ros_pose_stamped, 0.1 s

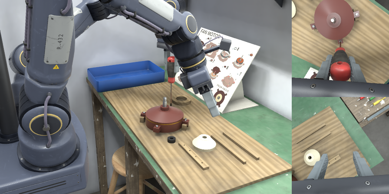R 465 -303 224, 38 -21 -90, -50 -87 0, 52. L 548 58 209, 0 0 -100, -40 91 0, 33. Base. Camera 9 -875 568, 38 83 -41, 91 -42 0
right_pose: {position: {x: 0.4654, y: -0.3028, z: 0.2241}, orientation: {x: 0.942, y: -0.250, z: 0.217, w: 0.055}}
right_gripper: {position: 0.0520}
left_pose: {position: {x: 0.5475, y: 0.0579, z: 0.2085}, orientation: {x: -0.206, y: 0.979, z: 0.000, w: 0.002}}
left_gripper: {position: 0.0326}
base: {forward: 0.0000, left: 0.0000, turn_left: 0.000}

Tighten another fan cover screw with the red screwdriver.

right_pose: {position: {x: 0.4655, y: -0.3026, z: 0.2242}, orientation: {x: 0.942, y: -0.250, z: 0.217, w: 0.056}}
left_pose: {position: {x: 0.5473, y: 0.0572, z: 0.2048}, orientation: {x: 0.037, y: 0.999, z: 0.000, w: 0.001}}
left_gripper: {position: 0.0009}
base: {forward: 0.0001, left: 0.0000, turn_left: 0.000}
